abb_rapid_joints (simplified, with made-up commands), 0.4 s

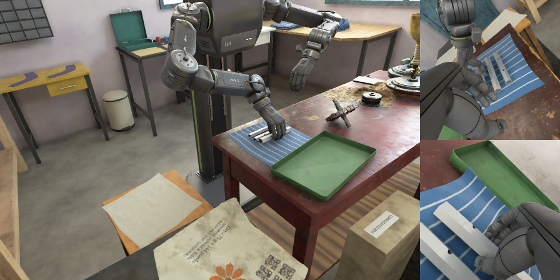R joints 68 42 -110 120 16 -66 97, 430 -95 783, -1 5 -100, 99 11 0, 18, tips 12 25 104, 18 57 105, 3 55 105, -11 53 102, -23 53 92. L joints 57 59 -75 129 81 -55 -20, 360 100 896, 0 0 -100, -9 100 0, 26, tips 12 -20 105, 18 -58 105, 3 -59 105, -10 -59 102, -23 -61 92. Torso joints 716. Base. Camera 1007 -778 1305, -71 48 -52, 59 80 -7
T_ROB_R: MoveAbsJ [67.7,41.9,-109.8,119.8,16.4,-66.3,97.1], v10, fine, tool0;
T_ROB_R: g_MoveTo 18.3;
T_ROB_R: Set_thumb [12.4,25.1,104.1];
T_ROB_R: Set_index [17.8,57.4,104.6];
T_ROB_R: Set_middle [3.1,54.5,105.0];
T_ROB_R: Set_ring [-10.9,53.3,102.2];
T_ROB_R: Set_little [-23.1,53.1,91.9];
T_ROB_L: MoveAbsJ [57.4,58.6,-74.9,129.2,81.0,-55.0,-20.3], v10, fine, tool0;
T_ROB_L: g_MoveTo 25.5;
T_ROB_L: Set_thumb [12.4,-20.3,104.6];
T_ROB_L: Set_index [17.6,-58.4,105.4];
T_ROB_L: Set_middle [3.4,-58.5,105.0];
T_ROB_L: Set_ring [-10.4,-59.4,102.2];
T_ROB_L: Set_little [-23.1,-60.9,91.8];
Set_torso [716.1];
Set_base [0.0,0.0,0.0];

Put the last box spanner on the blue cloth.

T_ROB_R: MoveAbsJ [67.4,41.2,-111.0,118.3,15.3,-65.3,98.2], v30, fine, tool0;
T_ROB_R: g_MoveTo 21.6;
T_ROB_R: Set_thumb [12.4,23.9,104.2];
T_ROB_R: Set_index [17.8,58.9,104.8];
T_ROB_R: Set_middle [3.1,56.0,105.0];
T_ROB_R: Set_ring [-10.9,54.8,102.2];
T_ROB_R: Set_little [-23.1,55.7,91.9];
T_ROB_L: MoveAbsJ [57.3,58.6,-75.0,129.2,80.9,-54.9,-20.3], v10, fine, tool0;
T_ROB_L: g_MoveTo 25.8;
T_ROB_L: Set_thumb [12.1,-20.3,104.1];
T_ROB_L: Set_index [17.6,-58.6,105.4];
T_ROB_L: Set_middle [3.5,-59.4,105.2];
T_ROB_L: Set_ring [-10.4,-59.9,102.3];
T_ROB_L: Set_little [-23.0,-60.8,91.8];
Set_base [0.0,-0.1,0.0];
